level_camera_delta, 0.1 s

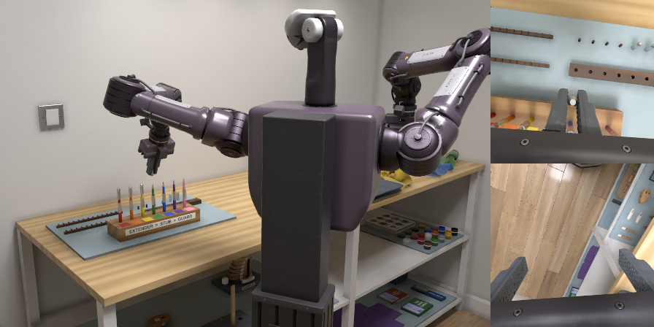R 486 342 1501, 0 100 0, -92 0 39, 110. L -317 435 1632, -27 92 30, 75 0 66, 10. Base. Camera 621, 0 24 97, 100 0 0

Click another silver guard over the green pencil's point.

R500500500500500500500 L504491458499495499490 B500500500
